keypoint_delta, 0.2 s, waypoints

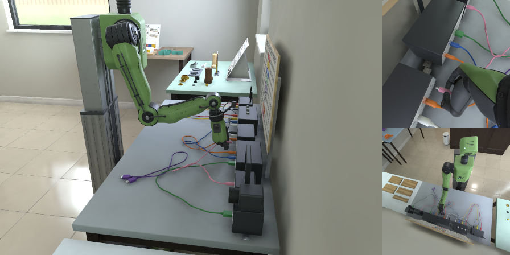R 165 629 1231, 37 78 50, -14 59 -80, 0, tips 17 35 106, 20 56 108, 6 45 62, -10 43 55. Base. Camera 663, 0 41 91, 100 0 0

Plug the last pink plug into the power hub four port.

R505499499499504496500498503t502508496i501492495m500500500r500500500 B500500500
